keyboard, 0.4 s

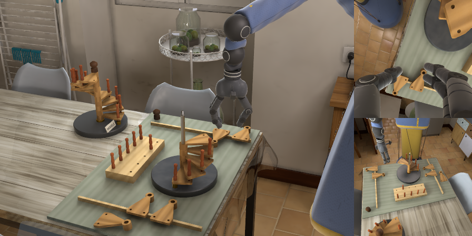R 168 830 1552, -3 100 1, -99 -3 10, 52, tips 0 -38 177, 15 36 179, -15 36 178. Base. Camera 1735, -1 46 89, 100 3 0

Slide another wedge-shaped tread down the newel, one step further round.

> d44 f46 w86 i3 e19
